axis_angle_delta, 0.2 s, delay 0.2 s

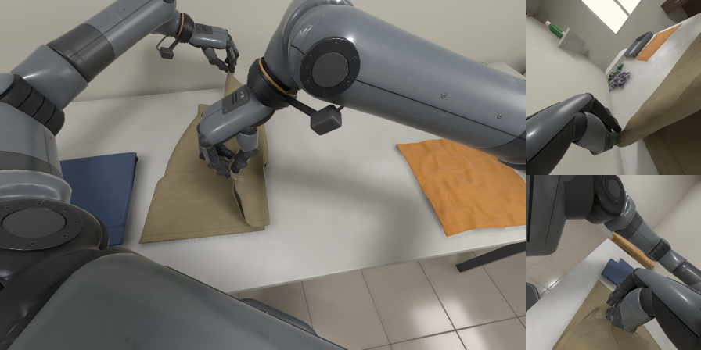R 312 159 1013, -1 2 -100, -47 88 2, 0, tips 17 41 122, 24 56 125, 6 58 125, -13 51 121. L 684 365 947, 32 -12 -94, -48 83 -27, 0, tips 17 -43 123, 24 -56 126, 6 -54 125, -13 -48 121. Base. Head 22 54. Camera 118 28 1309, 54 22 -81, 37 -93 0

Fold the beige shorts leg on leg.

right position: -1.6 2.8 -2.2; rotation: 0.97 -0.18 -0.14 0.2; thumb: 0.3 2.3 -1.1; index: -0.1 -1.5 -0.6; middle: 0.0 -1.0 -0.4; ring: 0.0 0.1 0.0
left position: -1.2 2.1 -1.5; rotation: -0.69 -0.54 -0.48 1.8; thumb: 0.2 -1.1 -0.4; index: -0.1 1.1 -0.4; middle: 0.0 0.5 -0.2; ring: 0.0 0.0 0.0
head: -0.1 0.1
